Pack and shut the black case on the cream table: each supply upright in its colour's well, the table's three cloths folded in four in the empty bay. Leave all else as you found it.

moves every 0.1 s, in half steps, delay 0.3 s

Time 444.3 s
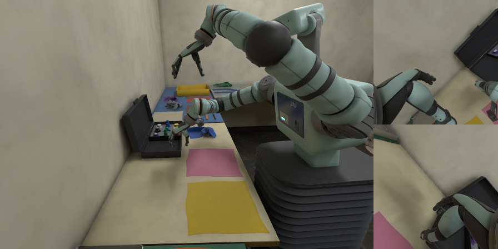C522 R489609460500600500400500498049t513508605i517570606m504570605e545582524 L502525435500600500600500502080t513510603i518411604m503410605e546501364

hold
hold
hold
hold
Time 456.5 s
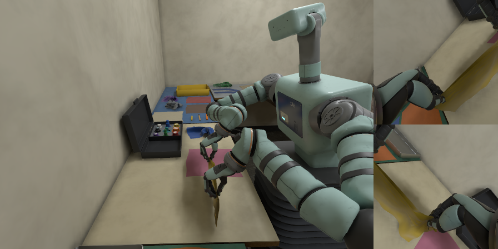C522 R518605420500600500400500501000t512532604i518542605m503540605e535579492 L518605372500600500600500499000t514471604i518459605m503460605e571570302

L498490504
hold
hold
hold
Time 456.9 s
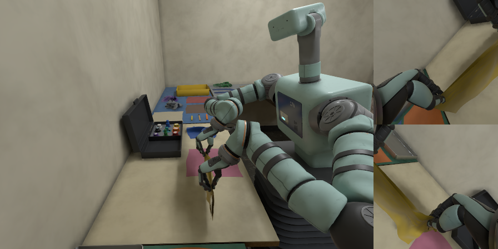C522 R515601422500600500400500501000t512532604i518542605m503540605e533573494 L514601373500600500600500499000t514471604i518459605m503460605e567568304

hold
hold
hold
hold
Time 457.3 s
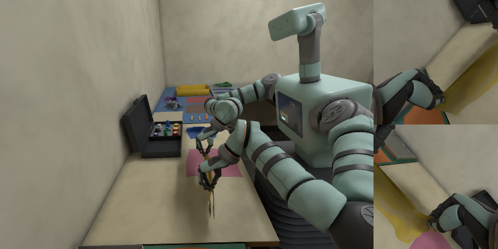C522 R515601422500600500400500501000t512532604i518542605m503540605e533573494 L514601373500600500600500499000t514471604i518459605m503460605e567568304

hold
hold
hold
hold
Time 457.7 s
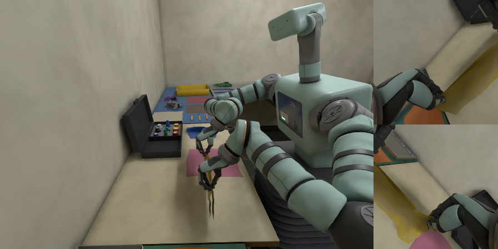C522 R515601422500600500400500501000t512532604i518542605m503540605e533573494 L514601373500600500600500499000t514471604i518459605m503460605e567568304

hold
hold
R498500502 L498502500
R492506502500500498500 L492508502500500498500
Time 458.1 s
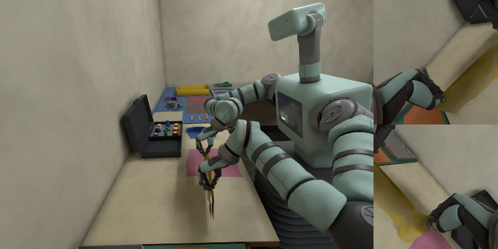C522 R515601422500600500400500501000t512532604i518542605m503540605e533573494 L514601373500600500600500499000t514471604i518459605m503460605e567568304

R482516503500500494500 L482516501500500496500
R474524503500500494500 L474522503500500494500
R470528503500500494500 L470526501498500492500
R470526503498500492500 L468526501498500492500
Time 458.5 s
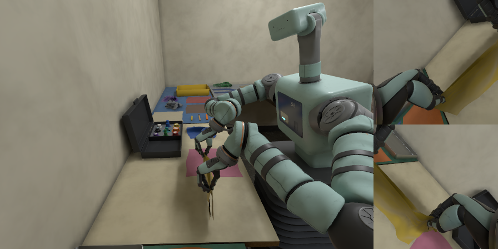C522 R513602422502600500400502501000t512532604i518542605m503540605e533574494 L513602373501600500600499499000t514471604i518459605m503460605e566569305

R470524503498500492500 L470524503500500492500
R468526503500500492500 L470524503500500492500
R468526503500500492500 L468524503500500492500
R468524503498500492500 L468524501500500492500
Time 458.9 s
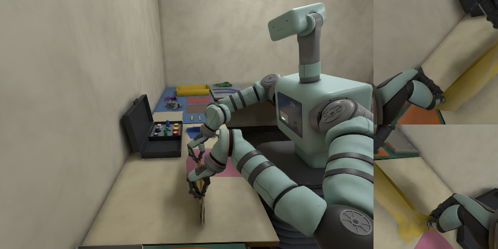C522 R507608422508600500400508501000t512532604i518542605m503540605e535580494 L506609373508600500600492499000t514471604i518459605m503460605e563573308

R468524503498500492500 L470524501498500492500
R470526503500500492500 L470524503498500492500
R470526505500500492500 L468524503500500492500
R468524505498500492500 L468524501500500492500
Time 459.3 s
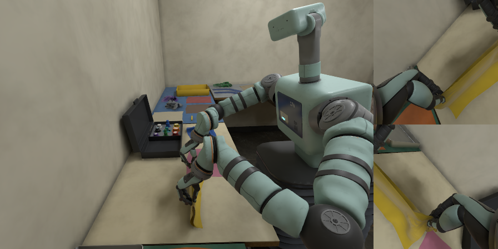C522 R499615422515599500401515501000t512532604i518542605m503540605e536582493 L499615373515599500599485499000t514471604i518459605m503460605e560576312

R468524503498500492500 L468524501498500492500
R468524501500500492500 L468524501498500492500
R468524503500500492500 L470524501500500492500i496527482
R468524503498500494500 L470524503500500494500
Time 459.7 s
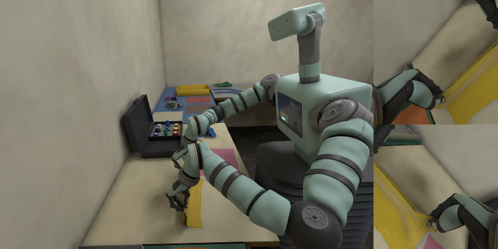C522 R493620422521598500402521501000t512532604i518542605m503540605e537583490 L492620373521598500598479499000t514471604i518459605m503460605e556579317

R468524503498500494500 L468522503500500494500
R468522503500500492500 L468520501500500492500
R470518503500500494500 L470518501498500494500
R474514503500500496500 L476516501498500494500i496527483
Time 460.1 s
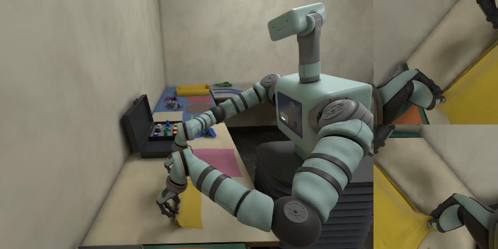C522 R485627422528596500404528501000t512532604i518542605m503540605e536583486 L484627373528596500596472499000t514471604i518459605m503460605e551582323

R482508503500500496500 L484510501
R492504502 L490504502
R498500502 L498498502500500500500t505459475i496527482
L502496502
